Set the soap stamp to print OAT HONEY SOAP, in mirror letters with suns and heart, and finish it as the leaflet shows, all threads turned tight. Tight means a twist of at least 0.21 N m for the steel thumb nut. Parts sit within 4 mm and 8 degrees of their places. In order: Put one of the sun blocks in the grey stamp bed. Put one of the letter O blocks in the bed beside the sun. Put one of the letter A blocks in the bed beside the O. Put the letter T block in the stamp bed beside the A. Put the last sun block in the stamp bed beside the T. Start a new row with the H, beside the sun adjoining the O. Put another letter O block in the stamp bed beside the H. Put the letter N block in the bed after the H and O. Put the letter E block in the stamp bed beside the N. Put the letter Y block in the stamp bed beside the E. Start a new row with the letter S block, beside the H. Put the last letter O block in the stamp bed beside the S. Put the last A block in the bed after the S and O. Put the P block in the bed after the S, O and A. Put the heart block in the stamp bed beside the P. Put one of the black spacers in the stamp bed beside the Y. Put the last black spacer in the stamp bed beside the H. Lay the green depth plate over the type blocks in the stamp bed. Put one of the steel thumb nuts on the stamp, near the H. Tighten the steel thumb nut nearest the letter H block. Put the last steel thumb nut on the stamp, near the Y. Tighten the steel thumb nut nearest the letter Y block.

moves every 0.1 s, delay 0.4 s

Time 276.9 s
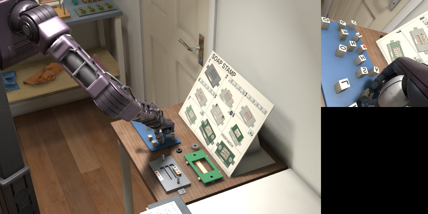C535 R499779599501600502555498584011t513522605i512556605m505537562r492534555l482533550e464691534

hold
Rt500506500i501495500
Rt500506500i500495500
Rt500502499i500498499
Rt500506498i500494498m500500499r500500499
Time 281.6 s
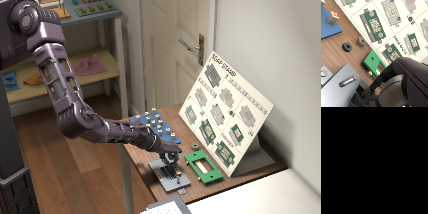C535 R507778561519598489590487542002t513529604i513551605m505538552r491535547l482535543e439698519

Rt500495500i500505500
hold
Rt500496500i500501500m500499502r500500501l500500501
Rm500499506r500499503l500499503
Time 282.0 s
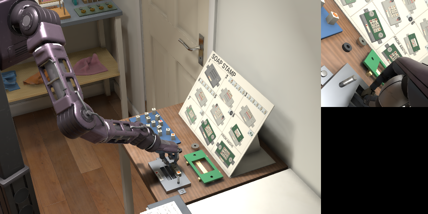C535 R507778561519598489590487542004t513528605i513552605m505538552r491535547l482535543e439698519

R500498500i500499500m500498506r500499506
R500489500m500499506l501498504
R500480503m500500504l500500503
R500475516502503501500m500501503r500500502
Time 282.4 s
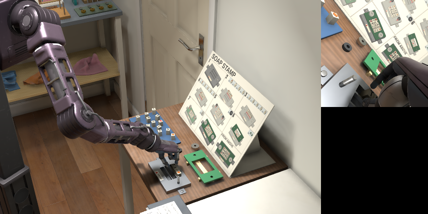C535 R507778561519598489590487542011t513524605i513556605m505538553r491535547l482535543e439698519

R500476530503508502500m500500502r500500502l500500501
R501484546505513504500m500500502l501499502
R501494555506516506500e510526534
R502499561506518507500e509533546
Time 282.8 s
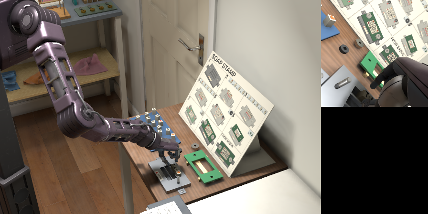C535 R507776561519598489590487542010t513522605i513556605m505536559r492533553l482533547e440695517

R503500560506519506500e506533553
R502503556505517506500
R501508550504514505500
R500515534502509503500
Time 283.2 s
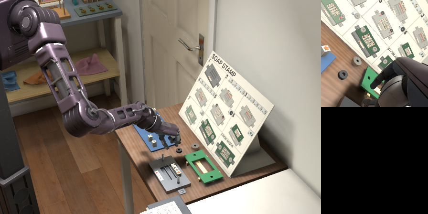C535 R508768577513599493596490526011t513522605i513556605m505536562r492533555l482533550e443699523

R500519517501505501500
R499514505501502501500
R499505501
hold
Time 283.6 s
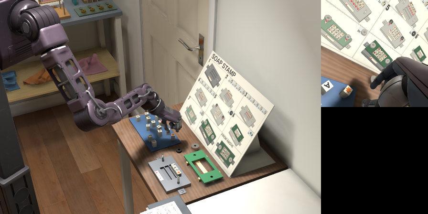C535 R509770599503600499600497502011t513522605i513556605m505536563r492533555l482533550e446711544

hold
R499506500500499499500
R499511500
R499511500500499500500
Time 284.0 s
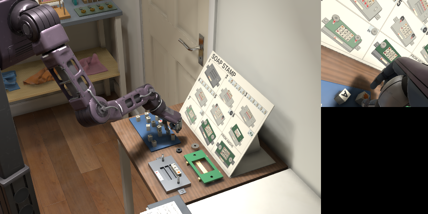C535 R509775604501600500600499498011t513522605i513556605m505536563r492533555l482533550e445714551

R500506500
hold
R499501501
hold
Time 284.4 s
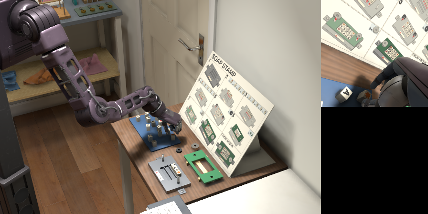C535 R509777603502600500600498499011t513522605i513556605m505536563r492533555l482533550e445714552

hold
hold
Rt500505500i500495500
hold
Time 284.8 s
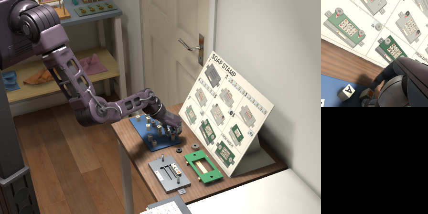C535 R509779603502600500600498499011t513522605i513556605m505536563r492533555l482533550e445714552

Rt500505500i500495500
Rt500505500i501495500
Rt500501499i500498499
Rt501506498i501494498m500500499l500500499
Rt501510496i501490496m500500497r500500498l500500498
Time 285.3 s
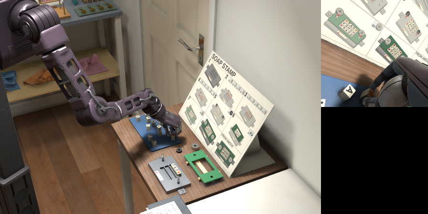C535 R509779603502600500600498499005t513526605i513552605m505536563r492533555l482533550e444714552

Rt501512496i502489496
R499494500m500500497r500500497l501500498
R499484500i502489496m500500497l501501498
R499474494499498499500r500500498
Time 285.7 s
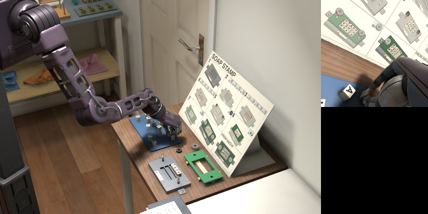C535 R509779603502600500600498499003t513527604i513550605m505536562r492533555l482533549e445714552

R498467484499494497500m500500497r500500498l500500498
R496471469498490494500e502481453
R494483455497486491500m500500497r500500498l500500498e497474444
R493494446495483489500e492469442
